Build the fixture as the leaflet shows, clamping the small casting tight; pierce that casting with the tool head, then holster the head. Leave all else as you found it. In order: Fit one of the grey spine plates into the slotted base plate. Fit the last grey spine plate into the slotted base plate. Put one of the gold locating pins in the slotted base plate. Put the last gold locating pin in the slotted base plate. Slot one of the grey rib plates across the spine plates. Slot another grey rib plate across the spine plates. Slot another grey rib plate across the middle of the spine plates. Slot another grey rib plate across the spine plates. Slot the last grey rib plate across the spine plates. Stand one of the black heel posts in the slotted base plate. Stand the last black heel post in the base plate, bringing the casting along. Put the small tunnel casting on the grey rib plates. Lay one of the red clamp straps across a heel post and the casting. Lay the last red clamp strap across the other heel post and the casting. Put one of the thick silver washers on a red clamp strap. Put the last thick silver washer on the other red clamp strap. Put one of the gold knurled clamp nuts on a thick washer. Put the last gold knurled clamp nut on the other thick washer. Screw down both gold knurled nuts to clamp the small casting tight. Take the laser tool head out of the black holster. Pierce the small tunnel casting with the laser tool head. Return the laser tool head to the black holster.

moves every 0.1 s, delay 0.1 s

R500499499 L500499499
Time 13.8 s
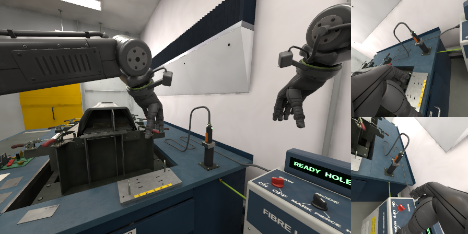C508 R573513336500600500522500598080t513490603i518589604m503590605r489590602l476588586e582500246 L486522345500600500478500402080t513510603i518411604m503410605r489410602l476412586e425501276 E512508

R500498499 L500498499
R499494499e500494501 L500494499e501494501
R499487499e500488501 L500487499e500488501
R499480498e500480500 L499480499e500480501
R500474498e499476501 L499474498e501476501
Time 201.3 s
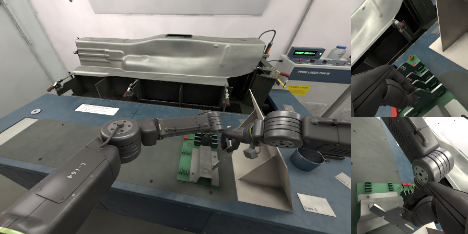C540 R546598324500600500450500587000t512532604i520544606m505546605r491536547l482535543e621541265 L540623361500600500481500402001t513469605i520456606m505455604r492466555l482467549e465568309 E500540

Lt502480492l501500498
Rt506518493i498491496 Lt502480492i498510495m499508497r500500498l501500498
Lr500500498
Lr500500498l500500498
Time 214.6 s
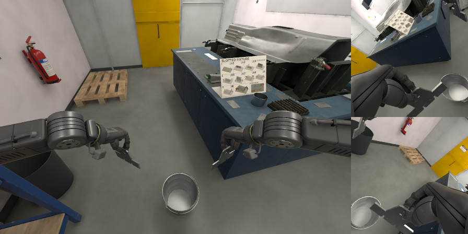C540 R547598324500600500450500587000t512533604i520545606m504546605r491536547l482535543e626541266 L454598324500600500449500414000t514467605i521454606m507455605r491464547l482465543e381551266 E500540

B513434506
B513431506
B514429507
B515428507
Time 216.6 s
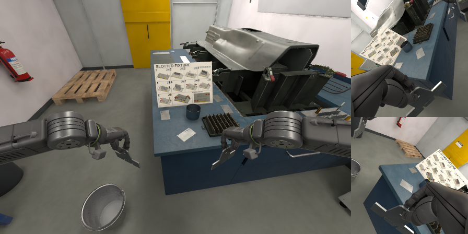C540 R546598324500600500450500587000t512532605i519545606m504545605r491536547l482535543e624541266 L454598324500600500449500414000t514467605i521454606m506455605r491464547l482465543e379551266 E500540

B509453504
B508457504
B508462504
B507466503
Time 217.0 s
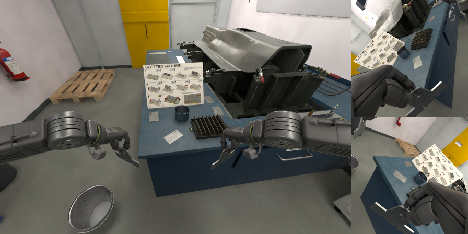C540 R546598324500600500450500587000t512532605i520545606m504545605r491536547l482535543e623541266 L454598324499600500449500414000t514467605i521454606m506455605r491464547l482465543e378551266 E500540

B506471503
B505475502
B504480502
B503485501
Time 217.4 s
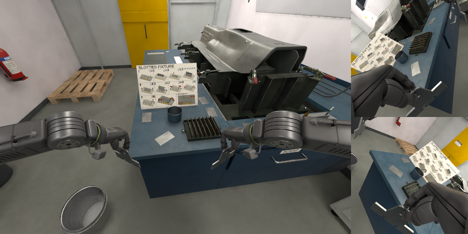C540 R546598324500600500450500587000t512532605i520545606m504545605r491536547l482535543e622541266 L454598324500600500449500414000t514467605i521454606m506455605r491464547l482465543e377551266 E500540

B502490501
B501495501
B500497501
B500495500
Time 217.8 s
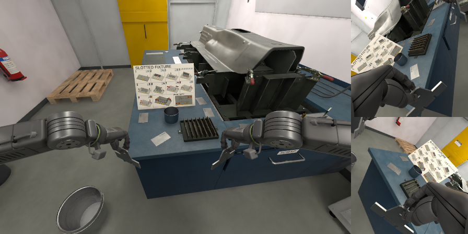C540 R546598324500600500450500587000t512532605i520545606m504545605r491536547l482535543e621541265 L454598324499600500449500414000t514467605i521454606m506455605r491464547l482465543e376551266 E500540

B502490500
B503485501
B504480502
B505475503
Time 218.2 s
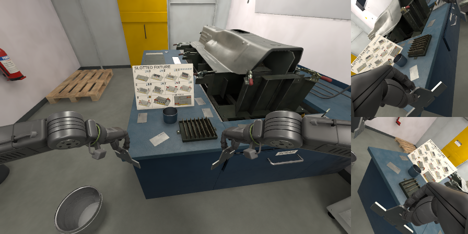C540 R547598324500600500450500587000t512532605i520544606m504545605r491536547l482535543e624541266 L454598325500600500449500414000t514467605i521454606m506455605r491464547l482465543e379551266 E500540

B506470503
B506466503
B507462503
B509457504
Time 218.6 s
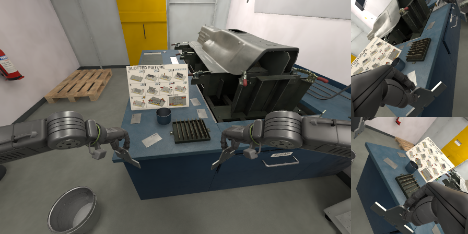C540 R547598324500600500450500587000t512532605i520544606m504545605r491536547l482535543e622541265 L454598324500600500449500414000t514467605i521454606m506455605r491464547l482465543e377551266 E500540

Rt502518493 B510453505
B510449505
B510446505
B511442505
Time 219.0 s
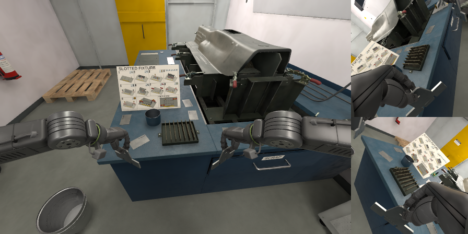C540 R547598324500600500450500587000t512532605i520544606m504545605r491536547l482535543e625541266 L454598324500600500449500414000t514467605i521454606m506455605r491464547l482465543e380551266 E500540

B512439505
B512436506
B513434506
Lt501481492m498508496 B514432507
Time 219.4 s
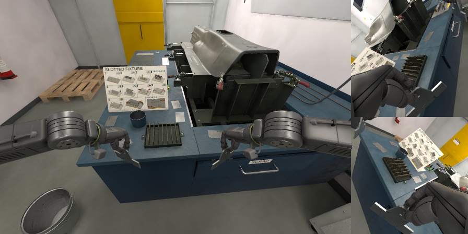C540 R547598324500600500450500587000t512532605i520544606m504545605r491536547l482535543e626541266 L454598325500600500449500414000t514467605i521454606m506455605r491464547l482465543e381551266 E500540

B514430507
B514429507
B514428506
B514426506
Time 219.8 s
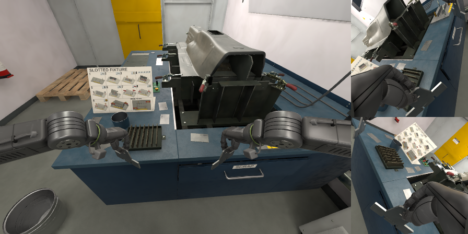C540 R547598324500600500450500587000t512532605i520544606m504545605r491536547l482535543e626541266 L454598324500600500449500414000t513467605i521454606m505455605r491464547l482465543e381551267 E500540

B515425507
B515426507
B515426507
B514427507
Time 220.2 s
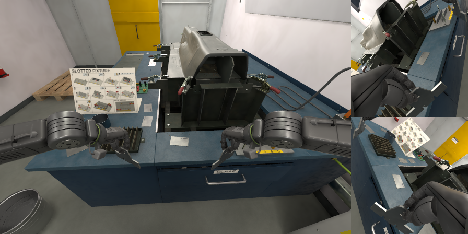C540 R546598324500600500450500587000t512532605i520544606m504545605r491536547l482535543e626541267 L454598324500600500449500414000t513467605i521454606m505455605r491464547l482465543e381551266 E500540

B514428507
Li497510497m500507497 B514429507
B514430506
B513432506
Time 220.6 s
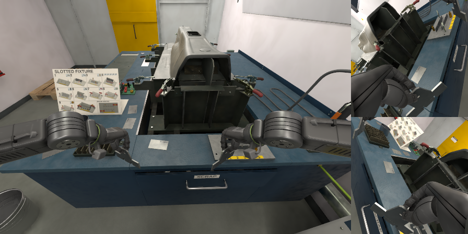C540 R547598324500600500450500587000t512532605i520544606m504545605r491536547l482535543e626541266 L454598324500600500449500414000t513467605i521454606m505454606r491464547l482465543e381551267 E500540

Li498510496m499509496 B513434506
B513437506
B512440506
B511443505
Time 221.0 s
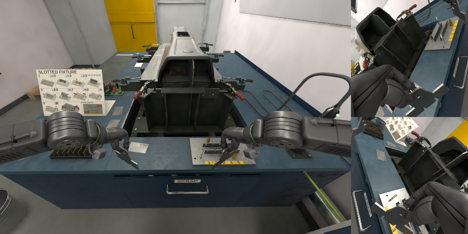C540 R546598324500600500450500587000t512532605i520544606m504545605r491536547l482535543e625541266 L454598324500600500449500414000t513467605i522455606m505454606r491464547l482465543e380551266 E500540

B510446505
B510450505
B509454504
B508458504
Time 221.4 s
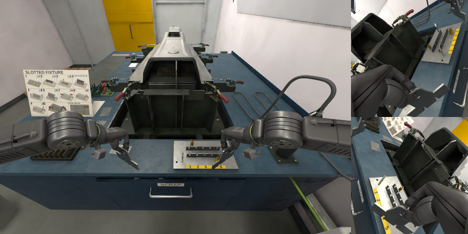C540 R546598324500600500450500587000t512532605i520544606m504545605r491536547l482535543e624541266 L454598324499600500449500414000t513467605i522455606m505454606r491464547l482465543e379551266 E500540

B507462504
B507466503
B506471502
B505476502
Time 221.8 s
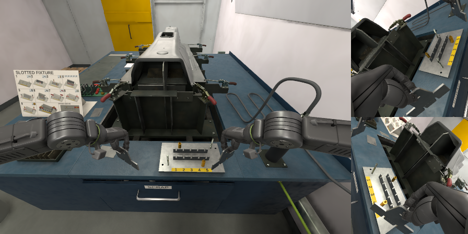C540 R546598324500600500450500587000t512532605i520544606m504545605r491536547l482535543e623541266 L454598324500600500449500414000t513467605i522455606m505454606r491464547l482465543e378551266 E500540

B503481502
Rt503519492 B502486502
B502491501
B501496500
